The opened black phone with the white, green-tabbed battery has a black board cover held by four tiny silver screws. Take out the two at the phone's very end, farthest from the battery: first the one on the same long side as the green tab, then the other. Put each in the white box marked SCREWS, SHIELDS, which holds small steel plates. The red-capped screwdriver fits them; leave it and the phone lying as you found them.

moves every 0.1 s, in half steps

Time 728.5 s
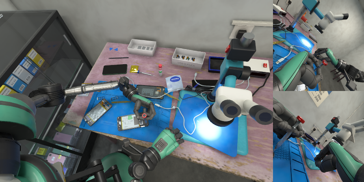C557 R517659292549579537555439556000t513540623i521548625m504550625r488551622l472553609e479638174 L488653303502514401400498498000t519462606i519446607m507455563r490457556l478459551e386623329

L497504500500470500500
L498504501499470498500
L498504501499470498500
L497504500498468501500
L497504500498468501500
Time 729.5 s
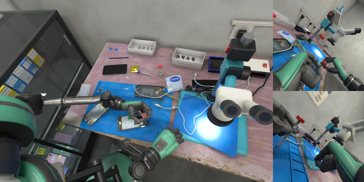C557 R517659292549579537555439556000t513540623i521548625m504550625r488551622l472553609e479638174 L489653304554514417416499446000t518462606i519446607m507455563r490457556l478459551e364624318

L500504500500468500500
L500504500498468501500
L498504501500470500500
L498504501500470500500
L498504501499468498500
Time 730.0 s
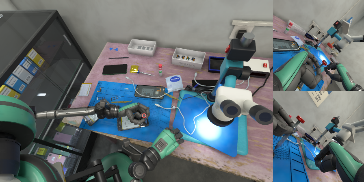C557 R517659292549579537555439556000t513540623i521548625m504550625r488551622l472553609e479638174 L490653305575514435435498424000t519462606i519446607m507455563r490457556l478459551e358627305

L497504500499468498500
L499504498500470500500
Ri500502500 L500504500500470500500
L498504501500470500500
L498504501498468501500
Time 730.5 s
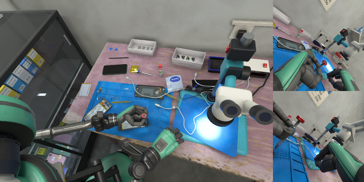C557 R517659292549579537555439556000t513540623i521548625m504550625r488551622l472553609e479638174 L490653305590514458458499409000t519462606i519446607m507455563r490457556l478459551e357633283

L498504501498470501500
L498506501500474500500
L500506503500480500500
L498506501500488500500
hold
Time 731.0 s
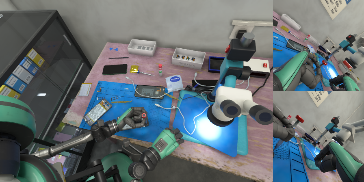C557 R517659292549579537555439556000t513540623i521548625m504550625r488551622l472553609e479638174 L490653306596514477477499403000t519462606i519446607m507455563r490457556l478459551e363634261

hold
hold
hold
hold
Ri501503500
Ri501503500
Ri501503500
Ri500503500
Ri500503500
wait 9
L501502502
L500498500
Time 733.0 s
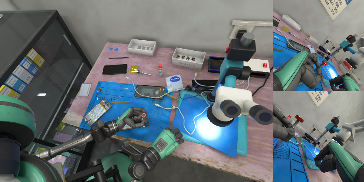C557 R517659292549579537555439556000t513540623i521548625m504550625r488551622l472553609e479638174 L490653306596514477477499403000t519462606i519446607m507455563r490457556l478459551e363634260

L500494500
L498492501
Ri500502500 L500488500500508500500
L500488500500518500500
L501490502500528500500
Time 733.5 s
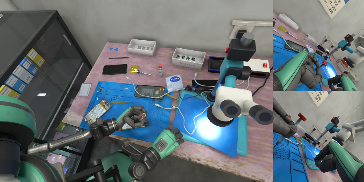C557 R517659292549579537555439556000t513540623i521548625m504550625r488551622l472553609e479638174 L490651306595514471471498404000t517462606i519446607m507455563r490457556l478459551e359633271

L500492503500534500500
L501496502500536500500
L500498500500538500500
L500498500500538500500
Ri501503500 L500500500501536502500
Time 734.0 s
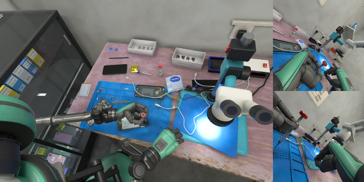C557 R517659292549579537555439556000t513540623i521548625m504550625r488551622l472553609e479638174 L489650305580513441441498419000t517462606i519446607m507455563r490457556l478459551e356627301

Ri501503500 L501500502501536502500
L501500502500538500500
Ri500503500 L500500500500538500500e526478562
L500498500501536502500
L501498502501536502500
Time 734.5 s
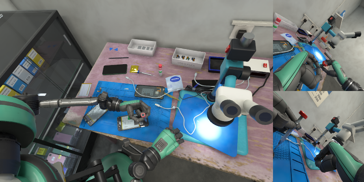C557 R517659292549579537555439556000t513540623i521548625m504550625r488551622l472553609e479638174 L489650304555514418417498444000t517462606i519446607m507455563r490457556l478459551e362621319

L501500502500536500500
L500500500500536500500
L500500500501536502500
L501500502501536502500
L501500502501538502500
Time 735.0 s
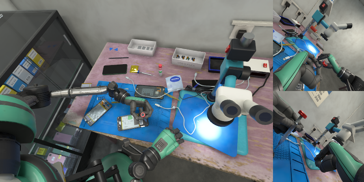C557 R517659292549579537555439556000t513540623i521548625m504550625r488551622l472553609e479638174 L488650304524514404403498475000t517462606i519446607m507455563r490457556l478459551e374621328

L502498499501538502500
L502498499501536502500
L500500500500536500500
L500500500500536500500
L502498499500536500500
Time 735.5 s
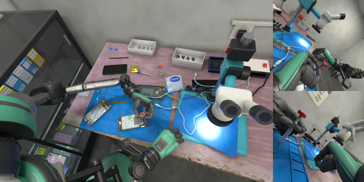C557 R517659292549579537555439556000t513540623i521548625m504550625r488551622l472553609e479638174 L486649304490513401401498510000t517462606i519446607m507455563r490457556l478459551e391622331

L502498499501536502500
L502498499501538502500
L502498499502536499500
L502500499502528499500
L499504498500520500500
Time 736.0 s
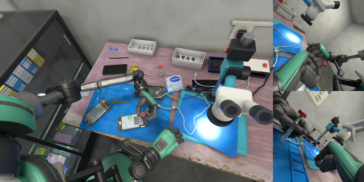C557 R517660292549579537556439556000t513540623i521548625m504550625r488551622l472553609e479638174 L486649304459514410409498541000t517462606i519446607m507455563r490457556l478459551e409622331

L499508498500510500500
L500508500
L500506500
hold
hold
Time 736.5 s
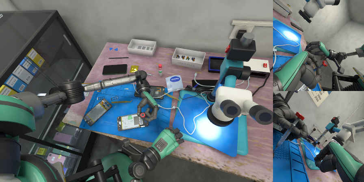C557 R517659292549579537555439556000t513540623i521548625m504550625r488551622l472553609e479638174 L485651304455514412411498545000t517462606i519446607m507455563r490457556l478459551e412622330

hold
Lt503485491
Ri500502500
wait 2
L498502501
hold
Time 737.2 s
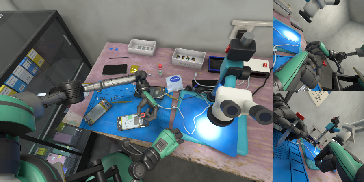C557 R517660292549579537555439556000t513540623i521548625m504550625r488551622l472553609e479638174 L485651304455514412411498545000t518462606i519446607m507455563r490457556l478459551e412622330

L500502500
L500504500
hold
L500504500
hold
